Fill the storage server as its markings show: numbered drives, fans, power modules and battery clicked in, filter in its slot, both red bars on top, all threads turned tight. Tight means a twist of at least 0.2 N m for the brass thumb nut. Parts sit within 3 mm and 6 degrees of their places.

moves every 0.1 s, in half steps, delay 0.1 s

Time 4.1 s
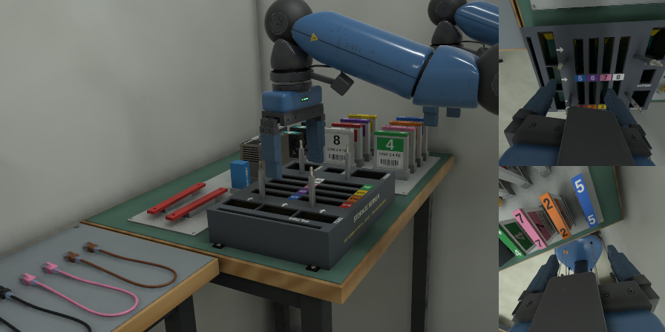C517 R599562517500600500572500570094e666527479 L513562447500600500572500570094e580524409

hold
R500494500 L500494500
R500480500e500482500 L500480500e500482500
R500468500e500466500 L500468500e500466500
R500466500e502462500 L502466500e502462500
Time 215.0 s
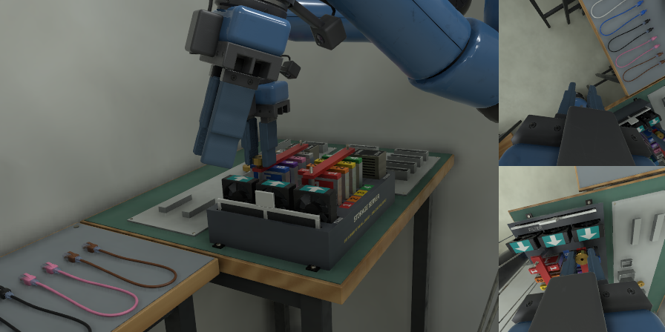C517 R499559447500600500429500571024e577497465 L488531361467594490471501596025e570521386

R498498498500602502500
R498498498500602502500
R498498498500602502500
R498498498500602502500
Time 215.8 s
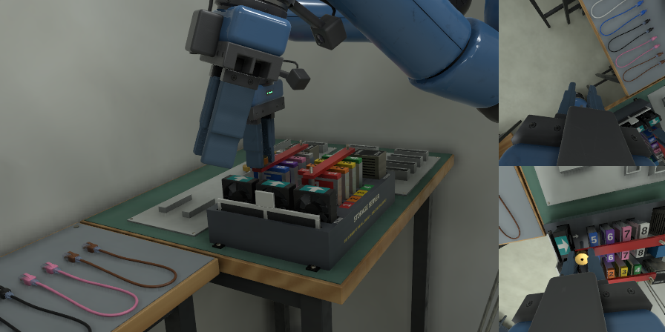C517 R499559447500600500570500572024e577497465 L488531361467594490471500596025e570521386

R498498500500602500500
R498498500500602500500
R498498500500602502500
R500498500502602502500
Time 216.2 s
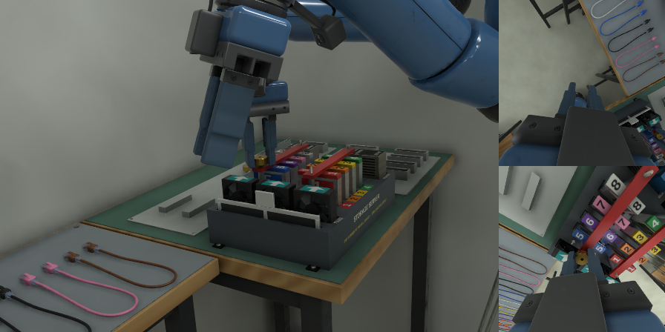C517 R499559447500600500600500502024e576497465 L488531361467594490471500596025e570521386

R500498500502602500500
R500498500500600500510
R500498500500592502500
R500498500500572502500
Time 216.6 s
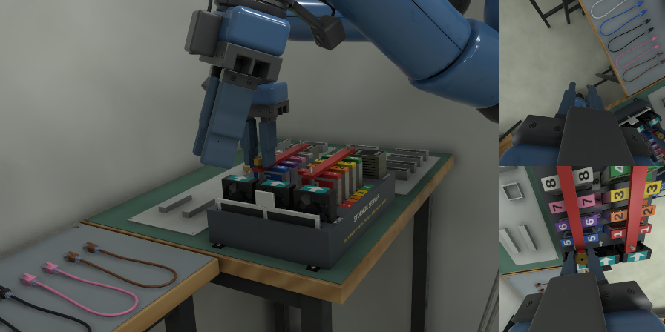C517 R499559447500600500574500432024e576497465 L488531361468594490471500596025e570521386

R500498500500514500500
R500498500500452500500
R502500500500416500500
R502500500500402500500
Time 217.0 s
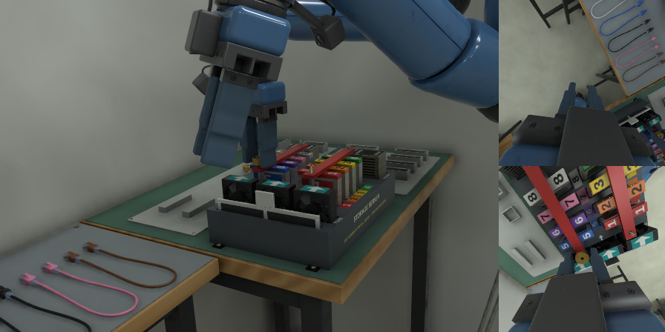C517 R499558447500600500577500436034e576497465 L488531361468594490471500596025e570521386

R502500500500398500500
R500500500500398500500
R500500500500398500500
R500498500500398500500
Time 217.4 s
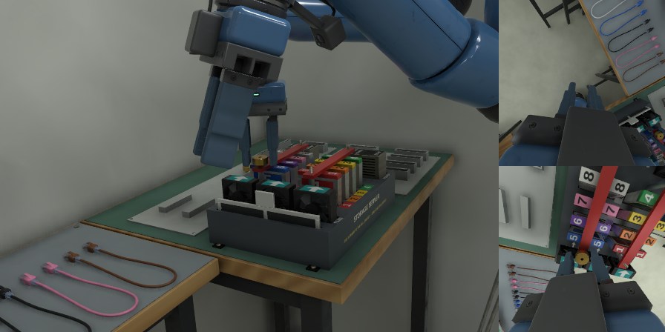C517 R499559447500600500600500508034e577497465 L488531361468594490471500596025e570521386

R502500500500398498500
R500500500500398498500
R500498500500398500500
R500500500500398500500
